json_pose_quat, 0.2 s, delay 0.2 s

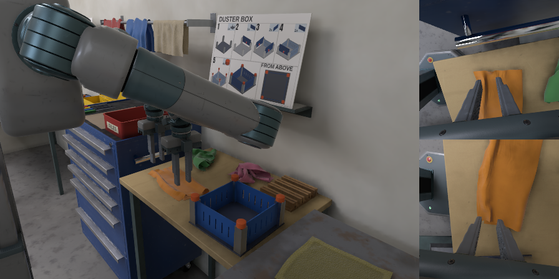R 433 -19 917, 0 -1 -100, 100 -2 0, 33. L 440 196 918, 0 0 -100, 100 8 0, 30. Base. Camera -32 -847 1428, 54 77 -36, 82 -57 1
{"right": {"position": [0.433, -0.019, 0.917], "rotation": [0.002, 0.713, 0.701, -0.003], "gripper": 0.033}, "left": {"position": [0.440, 0.196, 0.918], "rotation": [0.001, -0.680, -0.733, -0.001], "gripper": 0.030}, "base": [0.000, 0.000, 0.000]}

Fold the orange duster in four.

{"right": {"position": [0.433, -0.012, 0.887], "rotation": [0.003, 0.698, 0.716, 0.000]}, "left": {"position": [0.427, 0.190, 0.886], "rotation": [0.001, -0.699, -0.715, 0.000]}}
